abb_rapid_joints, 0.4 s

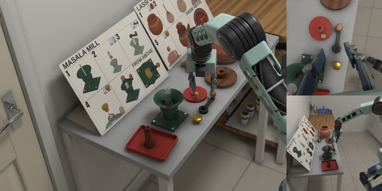R joints -15 34 -35 99 13 39 30, 571 -166 120, 18 -23 -96, -79 -61 0, 54. Torso joints 329. Camera -358 805 1202, 62 -46 -64, -65 -75 -9
MoveAbsJ [-14.9,33.9,-35.4,99.5,13.3,38.7,29.7], vmax, fine, tool0;
g_MoveTo 53.9;
Set_torso [328.8];

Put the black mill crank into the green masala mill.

MoveAbsJ [-12.7,38.1,-32.7,101.3,15.6,32.8,28.9], vmax, fine, tool0;
g_MoveTo 56.9;
